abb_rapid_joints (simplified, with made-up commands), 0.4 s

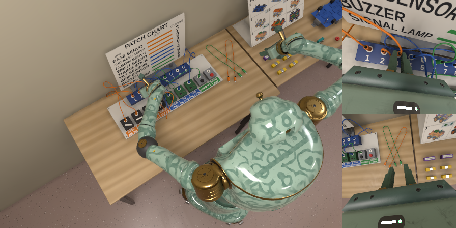R joints 89 94 -82 130 96 -78 58, 416 -399 250, 49 4 -87, 7 -100 -1, 26. L joints 65 23 -73 71 54 -70 73, 655 155 65, 58 -1 -82, -1 -100 0, 11. Torso joints 366. Base. Camera 35 424 1412, 29 -21 -93, -55 -83 1
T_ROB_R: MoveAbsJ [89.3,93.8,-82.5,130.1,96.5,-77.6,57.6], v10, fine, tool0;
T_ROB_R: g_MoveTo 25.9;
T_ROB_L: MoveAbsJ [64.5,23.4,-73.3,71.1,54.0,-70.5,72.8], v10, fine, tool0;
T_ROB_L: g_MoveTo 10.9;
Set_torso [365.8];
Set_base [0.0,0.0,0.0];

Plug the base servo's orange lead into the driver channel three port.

T_ROB_R: MoveAbsJ [89.3,93.6,-82.5,129.9,96.5,-77.7,57.6], v10, fine, tool0;
T_ROB_L: MoveAbsJ [63.5,22.4,-73.6,68.6,52.4,-68.1,71.8], v40, fine, tool0;
T_ROB_L: g_MoveTo 0.0;
Set_base [-0.1,0.0,0.0];
